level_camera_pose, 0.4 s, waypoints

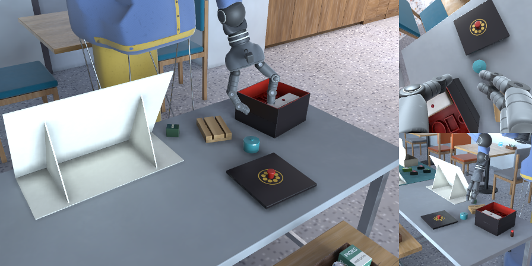R 171 514 1022, 31 92 -24, -95 29 -12, 57, tips 0 -41 176, 15 39 177, -15 39 178. Camera 653, 0 52 85, 100 0 0
R543628506531592476405529488057t500500500i500500500m500500500

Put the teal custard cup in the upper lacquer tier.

R537643498526594477407518468058
